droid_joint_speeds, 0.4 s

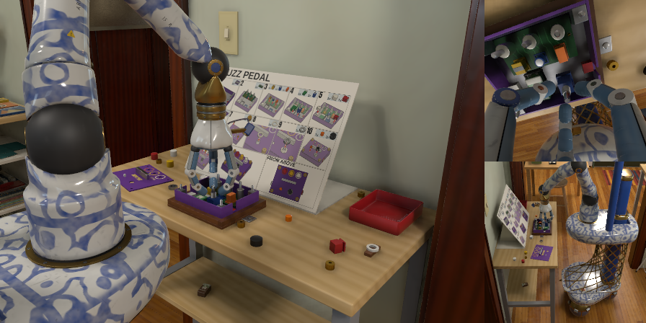R joints -58 27 -65 133 33 43 109, 373 -3 63, -4 -3 -100, -77 -64 6, 29, tips 0 -23 147, 19 11 146, -19 11 146. Torso joints 532. Base. Camera -272 -591 432, 74 58 -34, 62 -78 0

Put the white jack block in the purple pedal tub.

[0.09, -0.21, 0.37, -0.32, -0.43, 0.16, -1.00, 0.79, 0.000, 0.000, 0.000, 0.000, 0.000, 0.000, 0.000, 0.000, 0.000, 0.000, 0.000, 0.000, 0.000]
